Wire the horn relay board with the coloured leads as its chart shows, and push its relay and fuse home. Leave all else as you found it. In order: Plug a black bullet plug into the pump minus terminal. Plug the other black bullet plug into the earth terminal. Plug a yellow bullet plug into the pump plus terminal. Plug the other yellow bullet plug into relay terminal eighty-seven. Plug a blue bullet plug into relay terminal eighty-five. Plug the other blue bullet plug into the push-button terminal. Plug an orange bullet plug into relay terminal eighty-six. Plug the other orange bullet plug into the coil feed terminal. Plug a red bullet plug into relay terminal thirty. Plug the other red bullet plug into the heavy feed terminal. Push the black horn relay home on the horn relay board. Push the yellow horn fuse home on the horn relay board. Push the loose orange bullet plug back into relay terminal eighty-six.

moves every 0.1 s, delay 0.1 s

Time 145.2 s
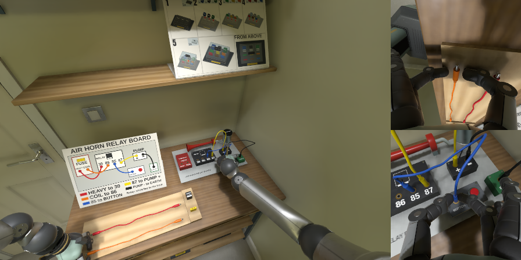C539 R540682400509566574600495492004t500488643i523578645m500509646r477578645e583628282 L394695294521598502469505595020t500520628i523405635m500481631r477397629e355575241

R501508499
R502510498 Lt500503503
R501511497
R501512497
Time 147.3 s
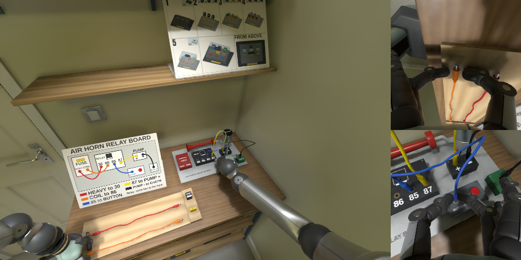C539 R540683400509567574600495492005t500487644i523577645m500510646r477578645e583627282 L394694293521598502469505595018t500519629i523403634m500483631r477397629e355575241

R500495491t500499500m500499499 Lt500497500m500505500
R499490483t500498500m500499499 Lm500505500
R499486476t500495500i500502499m500504499r500502499e514499491 Lt500497501m500505500
R498483472t500493500i500512493m500508500r500513493e517498490 Lt500501501m500501500
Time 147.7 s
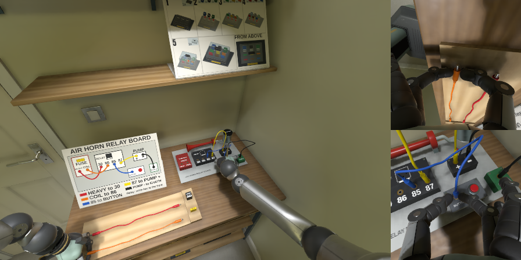C539 R539681397509567574600495492008t500486644i523577645m500511646r477578645e585628280 L394695294521598502469505595009t500515628i523400631m500489631r477397629e356575241

R494482468500498499500t500494501i500514492r500517490e517497489 Lt500500499i500499499m500503498r500501501
R487484463500496499500i500514492m500506501r500517489e517496490 Lt500499499i500503502m500504497r500505504
R477490461500493498500i500515490r500511492e514495495 Li500505504r500507506
R468496460499489496500i500512492r500509493e508496500 Lt500497500i500505504m500505498r500507506
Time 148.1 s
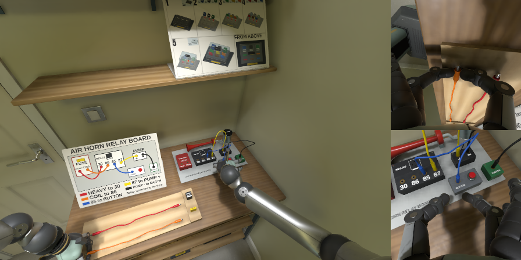C539 R536673383507567574600494495021t500480645i523590638m500518646r477593637e594626275 L394695294521598502469505595007t500515628i523401632m500491630r477399630e355575241

R464499462499487496500t500499500r500506495e504496504 Li500503502r500506505
R462499461500487496500i500504497 Li500501501m500504499r500505504
R462500460500487496500
R463499461500487497500i500501499r500502498 Li500499499m500504498
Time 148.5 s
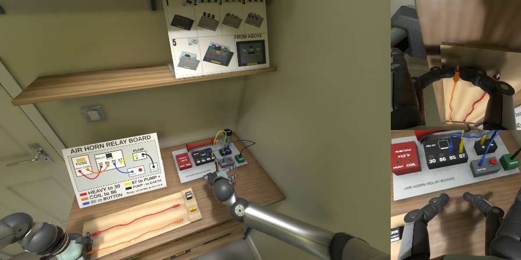C539 R522672368499567574599490511023t500479645i523601630m500520647r477601630e597624276 L394695294521598502469505595006t500515628i523409639m500491630r477406636e355575241

R463499462499487497500r500503497e490500511
R463500462499487496500
R462499461500487496500 L501501498
R463499461500488496500i500502498r500504497
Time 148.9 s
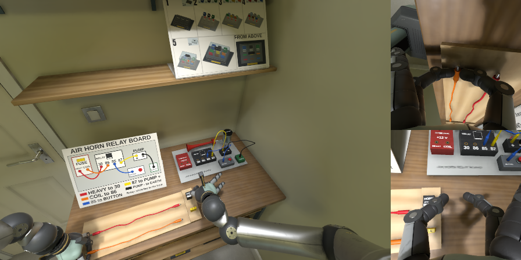C539 R503671349486568572593484533024t500479645i523601630m500520647r477600632e592624281 L394695294521598502469505595006t500515628i523412640m500491630r477408638e355575241

R463499461499487497500e475504512
R462499461499487497500r500503497
R463499462499487496500r500501499
R463500461499487496500
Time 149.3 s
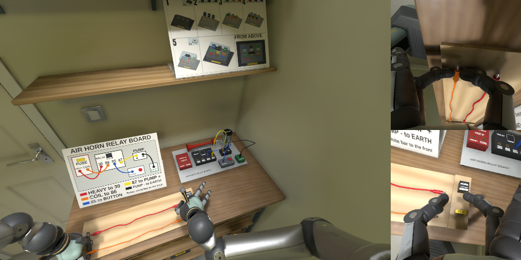C539 R486671333476569568584479550024t500479645i523601631m500520647r477603629e582626287 L394694294521598502469505595005t500514628i523413641m500491630r477408638e356575241

R464499462500487496500e465504506
R466501460500488496500e466504504
R480511463500490497500e482506495 L501498498
R496521467499494498500e500508487 L501495498
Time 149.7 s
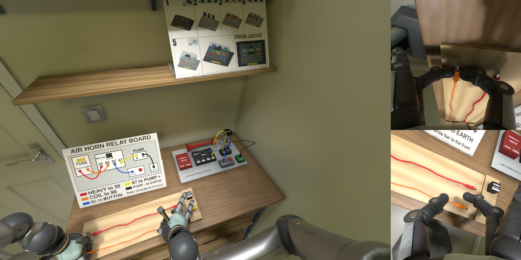C539 R469671316468571563571474566024t500479645i523601631m500520647r477603629e567628289 L395695294521598502469505595005t500514628i523413641m500491630r477408638e356575241

R507522475499497500500e509507487 L502492498
R511516485e511504491 L502491499t500497499
R508509493e507501495 L501494500t500498499i500495496m500502499r500499499
Li500493495r500498498
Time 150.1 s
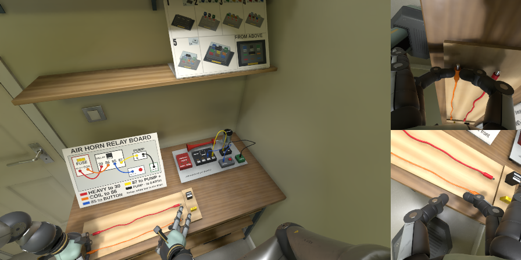C539 R470679306465572560567474570024t500478645i523601631m500520647r477603629e568631285 L395692293521598502469505595005t500514628i523413641m500492630r477408638e355574240

R500500499500500500500 Lr500497498
Li500493495
R501499499
hold
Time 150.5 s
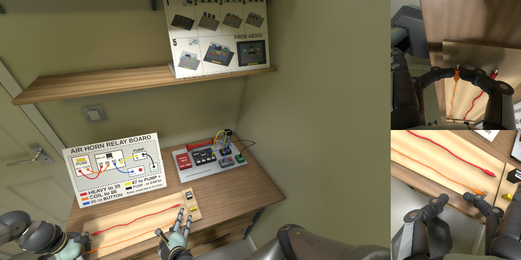C539 R470681305465572560566474570024t500478645i523601631m500520647r477603629e569631284 L395692294522598501469505595005t500514628i523409639m500491630r477408638e356574240

L502498498
hold
Li500497497r500498499
hold
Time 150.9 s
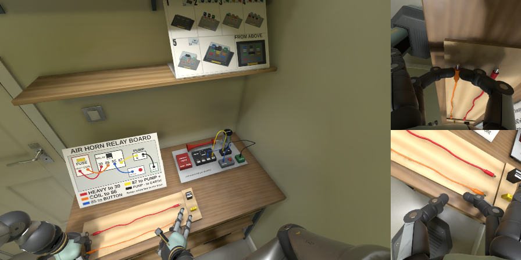C539 R470680305465572560566474570024t500478645i523601631m500520647r477603629e569631284 L395692293521598502469505595005t500514628i523407637m500491630r477406636e355574240

hold
R500499499t500497500m500503500 L501498499t500496498i500497498m500505498r500501500
Rt500494500m500506500 L501494499i500499499m500506498r500504503
R500499499 L501485499502500497500i500501500r500507505
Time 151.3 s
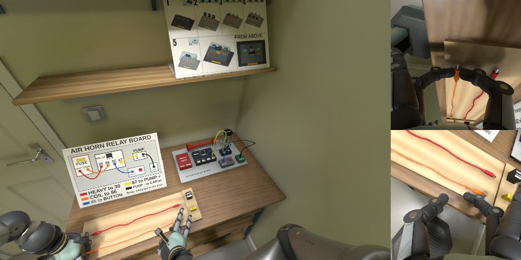C539 R470680305465572560566474570026t500478645i523601631m500521647r477603629e569631284 L395691293522598501469505595005t500514628i523408638m500491630r477406636e355574240

L501475499503500493500t500496498i500502502m500506497r500507504
L500461498504500490500t500495498i500506503m500506497r500506504
L499451498506500487500i500507504r500505503
L499445498507500485500t500494497m500508496r500506503
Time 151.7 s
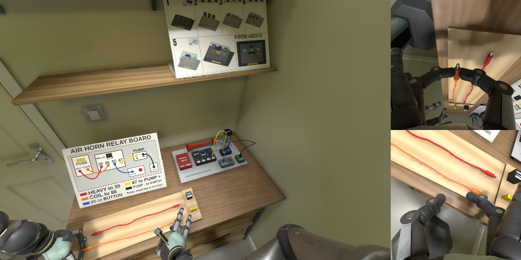C539 R470680305465572560566474570035t500473645i523601631m500526647r477603629e568631284 L395681293530595505469505595004t500514629i523410639m500492631r477413641e353568233

L501445498507501484500i500507503m500509495r500504502
L505448500506501485500t500493496i500506503m500511494r500503501
L509451502506500485500t500492495i500505502m500512492r500503501
L517458504505500487500i500503502m500513492r500504502
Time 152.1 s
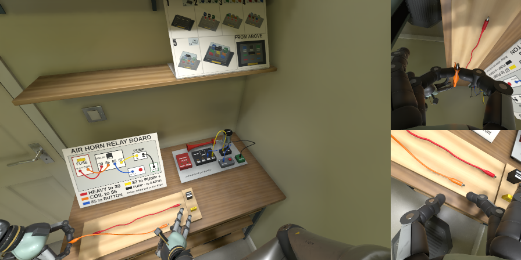C539 R470680305465572560567474570035t500473645i523601631m500526647r477603629e569631284 L396655294553584515470502595004t500513629i523420644m500492631r477418643e352558218

L524463507505500488500t500491494m500514491r500504502
L529468509504500490500t500492495i500502501m500512492
L532470509504500491500m500513492
L532474508503500493500m500512492
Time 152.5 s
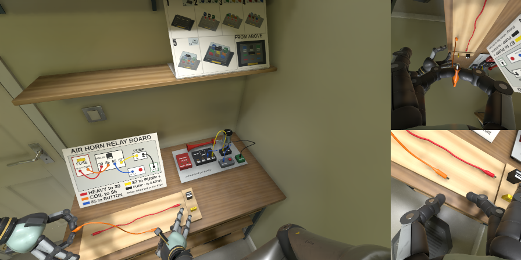C539 R470680305465572560567474570035t500473645i523601631m500526647r477603629e569631284 L405641296564574520470501595004t500513629i523422645m500492631r477422645e353554213

L529479508502500496500t500493496m500511494
L527482508t500496497m500507496r500501500
L527483508500500499500
L527483508500500499500
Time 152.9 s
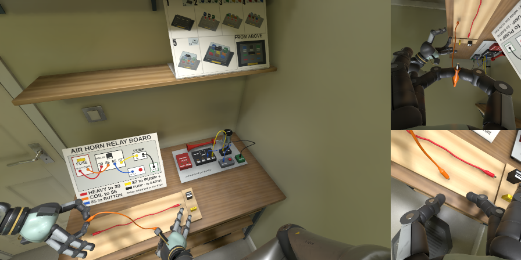C539 R470680305465572560566474570035t500473645i523601631m500526647r477603629e569631284 L419630301569569522470500595004t500513629i523423645m500492631r477423645e353554214

L527484507
L524486506
L520488505
L512493502
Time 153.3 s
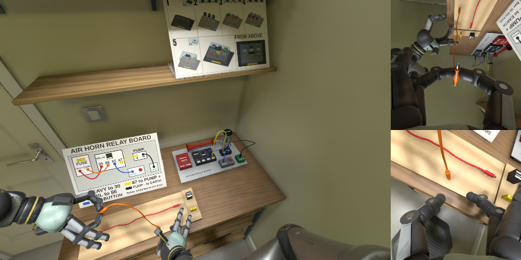C539 R470680305465572560566474570035t500473645i523601631m500526647r477603629e568631284 L430624304570568522470500595004t500513629i523423645m500492631r477423645e352556219

L504497500
hold
hold
hold
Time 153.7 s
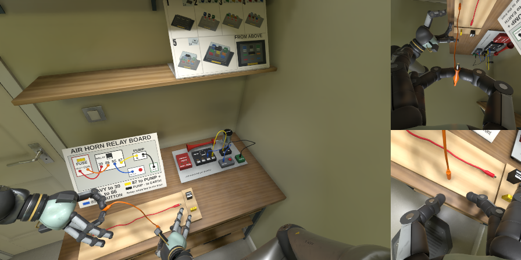C539 R470680305465572560566474570035t500473645i523601631m500526647r477603629e568631284 L431623304570568522470500595004t500513629i523423645m500492631r477423645e352556220

hold
hold
L502500499
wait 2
L501499499
hold
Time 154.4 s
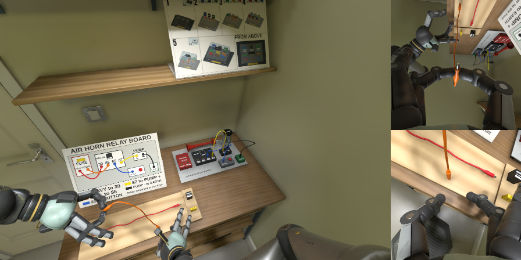C539 R470680305465572560566474570035t500473645i523601631m500526647r477603629e568631284 L432623304570568522470500595004t500513629i523423645m500492631r477423645e352557220

R498500500501500502500t500503500i500502498m500496500
R494502503501500504500t500505500m500494500
R490505506500500507500
R487507508500499510500t500505500i500502498m500496500
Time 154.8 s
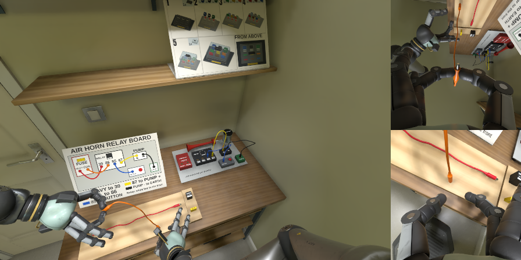C539 R467681306462570561568476570029t500475645i523601631m500522647r477603629e569631283 L431623304570568522470500595004t500513629i523423645m500492631r477423645e352556220

R486507509500499509500t500504499m500494498r500499501
R487506509500499506500t500501500m500499500
R489505509t500502500m500496499
R491504509t500501501i500503497m500501501e495499504
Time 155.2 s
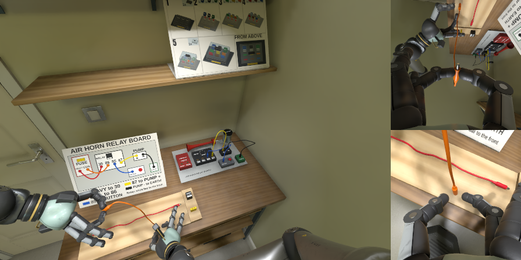C539 R461685311455565561569483570021t500479644i523600631m500518646r477602629e572631282 L431623304570568522470500595004t500513629i523423645m500492631r477423645e352556220

R494502506500500501500e496499504
Ri500504497r500500499
Rm500501500
R501499499i500503497r500501499
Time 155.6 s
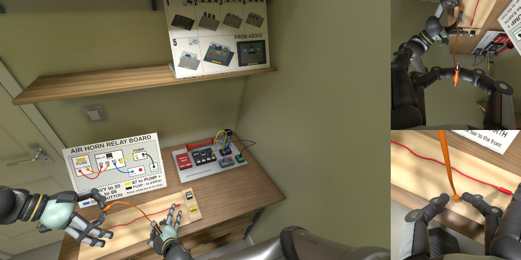C539 R459686313454565560569484570021t500480645i523601630m500518647r477601630e570631283 L432623304570568522470500595004t500513629i523423645m500492631r477423645e352556220

Ri500501499
Rt500505500m500496500
R500499500500500499500t500506500m500495500
Rt500506500m500495500
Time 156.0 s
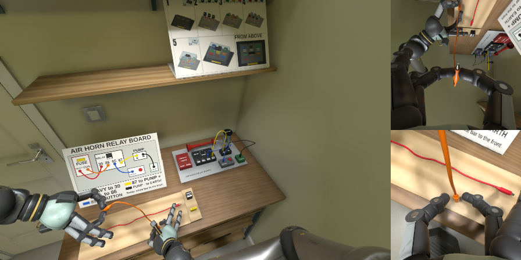C539 R458686313454565560569484570018t500481645i523603629m500517647r477603629e570631283 L431623304570568522470500595004t500513629i523423645m500492631r477423645e352556220

Rt500506500m500495500
Rt500506500m500495500
Rt500506500m500495500
Rt500505498i500499501m500493497r500499501
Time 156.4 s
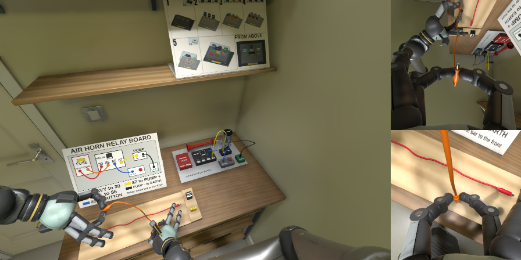C539 R458685313455566560569483570009t500487646i523603629m500513647r477603629e570631283 L431623304570568522470500595004t500513629i523423645m500492631r477423645e352556220

Rt500512494i500495504m500481491r500495505
Rt500518490i500494505m500471483r500494505
R502498500t500520489i500494505m500469482r500494505 L502499501
R506494507500503501500t500520489i500494505m500469482r500494505 L505496506
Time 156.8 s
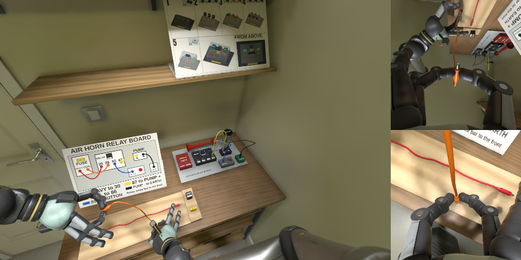C539 R458685313455566560569483570004t500489645i523599632m500511646r477598633e570631283 L431623304570568522470500595004t500513629i523423645m500492631r477423645e352556220

R511488516500507501500i500494505r500494505 L509493512501500499500
R517482526500512502500i500493505r500493505e501496508 L514490519501500498500
R521477534500515503500t500519490i500493505e500494511 L518488526e500504530
R524477540500516503500e501494511 L520489531501499499500
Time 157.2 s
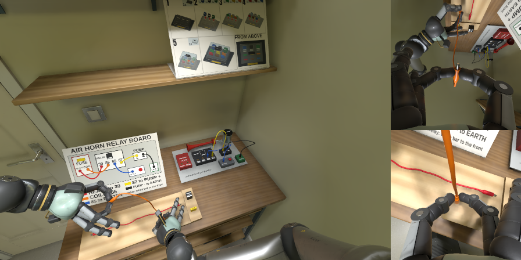C539 R463681320460565565576484563004t500490644i523593637m500511646r477593637e571630285 L435621310571567522470500595004t500513629i523423645m500492631r477423645e352558226

R525481541500516502500i500494503r500496503e500494509 L521492532501499498500
R527486544500517502500i500496502r500495503e501495508 L523498532
R527491544501516503500e503496505 L523503533501500498500
R528495544501515502500i500495502r500499500e504497503 L522507534501499498500r500499500
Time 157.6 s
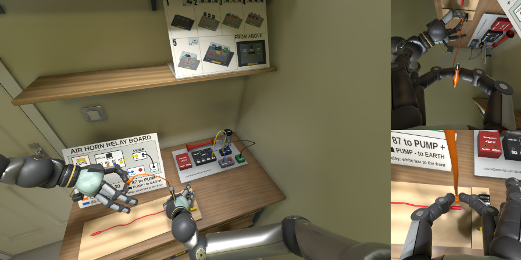C539 R475673341476564573591488540004t500490644i523585642m500511646r477586642e572628288 L445618326572565523469500595004t500513629i523423645m500492631r477423645e354561242

R528496545500515502500r500499500e502498502 L523509534501499498500t500496498
R527497545500515503500i500495502r500498501e500499502 L523509534501499498500t500495497m500508495
R528497545501515503500i500496502r500496502 L523509535501499498500t500494497i500499500m500509495
R528496544501515502500 L523509534t500495497m500508495
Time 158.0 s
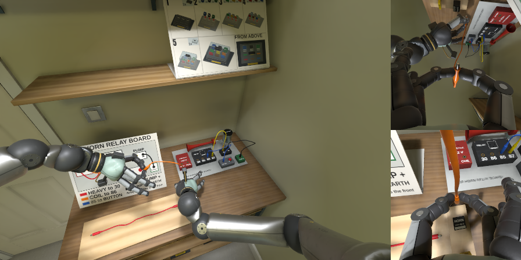C539 R488672361491563577598492518004t500490644i523580644m500511646r477584642e573627289 L454623341574562524469500595004t500513629i523423645m500492631r477422645e359566258

R527496544500515502500 L523509534501499499500t500494497m500509495
R527496545500515503500r500497501 L523509534501499498500t500495497i500501500m500508495r500501500
R527497544500514503500e488498507 L522509533501499498500m500507496
R524497543501512502500 L519509533501499498500m500509495
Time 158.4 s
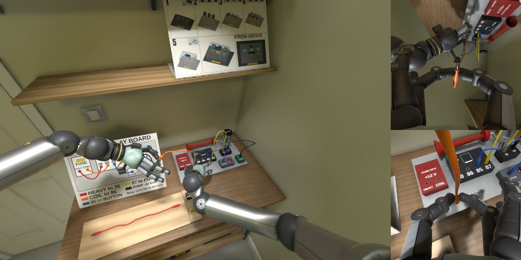C539 R500671381507563577600495495004t500490644i523578645m500511646r477580644e569627290 L464627357576560525468500595004t500513629i523423645m500492631r477423645e368571273

R520498542501509501500r500498501 L515509532t500494496m500510494r500499500
R513500538500505501500 L509510530501499499500t500493496i500499500m500511493
R509501534 L505510527t500492495m500513492
R506502527 L502509521501499499500t500495497m500509495r500501500
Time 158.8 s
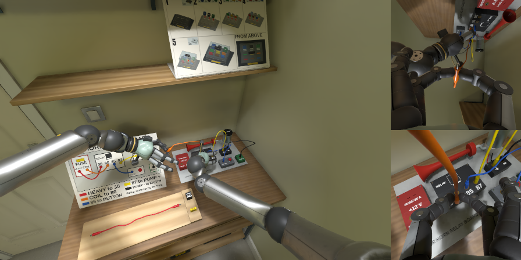C539 R508671399515564576599497483004t500490644i523578645m500511646r477578645e562626293 L470632371577558526467501595004t500513629i523422645m500492631r477422645e378574284

R504501520501500500500 L501506516i500501500m500507496
R502499510 L501504508t500496497
hold
hold
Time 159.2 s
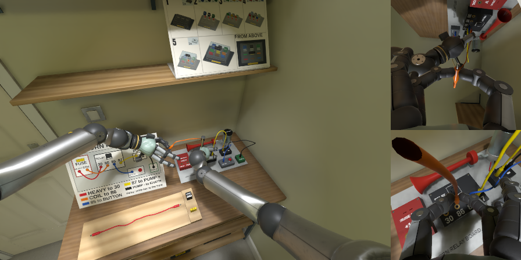C539 R509672407515563576599497483004t500490644i523578645m500511646r477578645e558624295 L470635377577557527467500594004t500513629i523423645m500492631r477423645e384575288

hold
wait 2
L500499499
hold
hold
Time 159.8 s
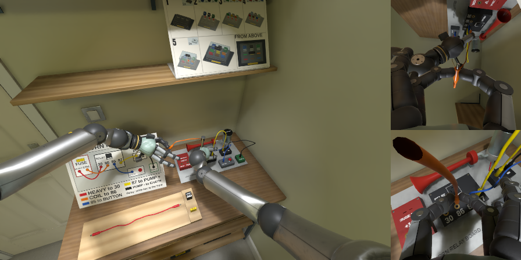C539 R509672407515563576599497483004t500490644i523578645m500511646r477578645e558624295 L470635377577557527467500594004t500514628i523423645m500492631r477423645e384576289

hold
R500505499499500499500e497497503
R500511499 L500499499
R500513499
R499513498500500499500
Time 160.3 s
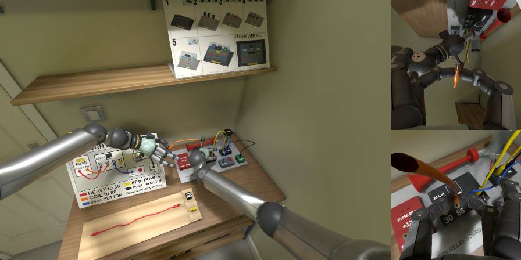C539 R509675407515564576599496483004t500490644i523578645m500511646r477578645e557624296 L470635377577557527467500594004t500514628i523423645m500492631r477423645e384575289

R500510498
R500506498500500500500
R501505499
R501504499
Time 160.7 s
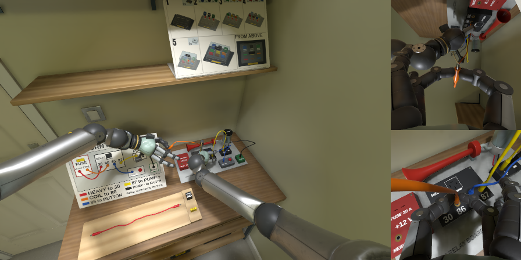C539 R509680407516564575598495483004t500490644i523578645m500511646r477578645e555624296 L470635377577557527467500594004t500514628i523423645m500492631r477423645e384575288

R501504499
R501505498
R501505498
R501506498
